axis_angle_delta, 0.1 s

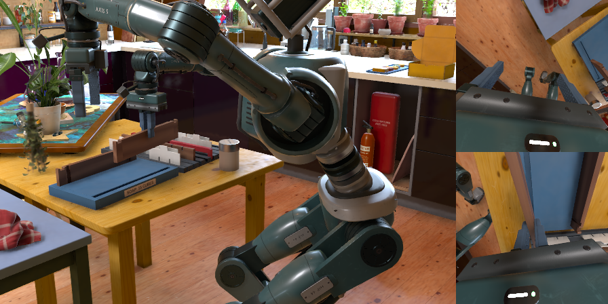R 426 -221 157, 0 1 -100, 89 -46 0, 11. L 482 195 330, 0 0 -100, 0 -100 0, 110. Base. Camera 184 1298 564, 0 -96 -29, -100 0 0

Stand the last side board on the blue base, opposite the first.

right position: 2.6 4.0 -1.8; rotation: 0.04 -0.07 -1.00 6.0; gripper: 0.0
left position: 0.0 0.0 0.0; rotation: -0.88 0.42 -0.22 0.1
base: 0.0 0.0 0.0
